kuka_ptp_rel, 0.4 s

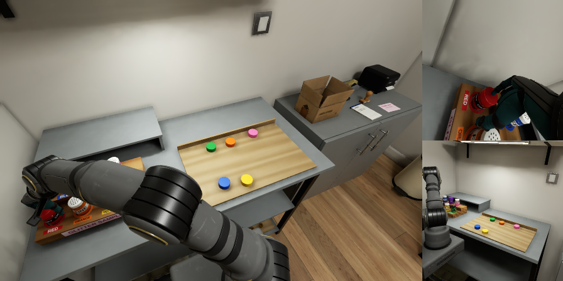R joints -58 33 -11 80 21 31 -22, 412 455 960, 1 1 -100, 53 84 1, 35, tips 13 7 104, 13 73 105, 6 36 62. Torso joints 510. Base. Camera 14 128 1485, 65 -27 -71, -38 -93 0

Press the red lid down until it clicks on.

PTP_REL {A1 0.39, A2 1.05, A3 0.52, A4 -0.02, A5 0.28, A6 -0.97, A7 -0.37}
GRIP(34.9)
